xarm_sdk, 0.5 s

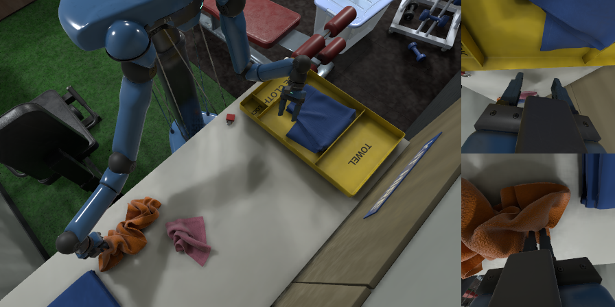R 296 -751 17, 1 7 -100, -5 -100 -7, 11. L 455 177 117, 29 -56 -77, 95 9 29, 60. Base. Camera 781 -435 1206, -32 26 -91, 70 71 -4
right.set_servo_cartesian([295.6, -751.4, 16.7, -176.0, -0.6, -3.1])
right.set_gripper_position(95)
left.set_servo_cartesian([454.9, 177.2, 117.2, 159.5, 34.3, 83.6])
left.set_gripper_position(543)
base.move(0.0, 0.0, 0.0)

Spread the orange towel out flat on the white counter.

right.set_servo_cartesian([294.9, -747.8, 15.0, -176.0, 0.0, -3.0])
right.set_gripper_position(54)
left.set_servo_cartesian([455.7, 176.0, 124.7, 159.5, 34.2, 83.7])
base.move(-0.1, 0.0, 0.0)
